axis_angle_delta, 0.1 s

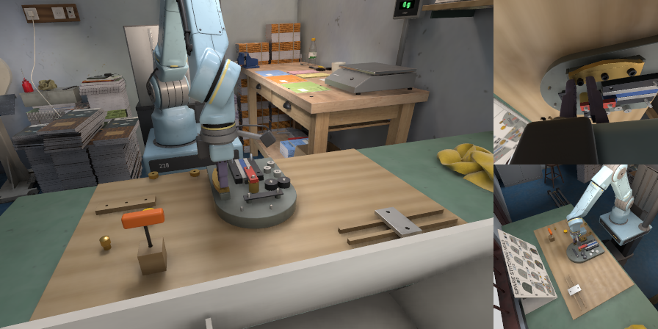R 537 99 78, 0 0 -100, -100 0 0, 15. Camera 1021 46 349, -88 19 -44, 23 97 -4

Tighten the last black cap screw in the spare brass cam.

position: -0.1 0.3 0.0; rotation: 0.00 0.00 1.00 29.0
